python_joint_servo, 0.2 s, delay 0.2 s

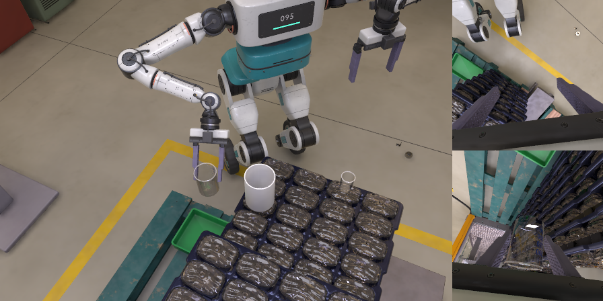R joints 37 80 -65 132 18 -71 93, 454 -407 569, 64 -31 -70, 44 90 0, 72. L joints 113 47 -87 109 -68 103 -115, 397 196 789, 0 0 -100, 0 100 0, 128. Torso joints 205. Camera 1215 -509 1641, -62 14 -78, 31 95 -7
right.servo_j([0.643, 1.404, -1.133, 2.297, 0.308, -1.247, 1.622])
right.gripper.move(0.072)
left.servo_j([1.973, 0.816, -1.527, 1.908, -1.192, 1.792, -2.001])
left.gripper.move(0.128)
torso.move(0.205)

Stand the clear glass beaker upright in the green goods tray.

right.servo_j([0.650, 1.410, -1.126, 2.307, 0.320, -1.254, 1.616])
right.gripper.move(0.063)
left.servo_j([1.980, 0.812, -1.520, 1.898, -1.184, 1.802, -2.003])
torso.move(0.166)
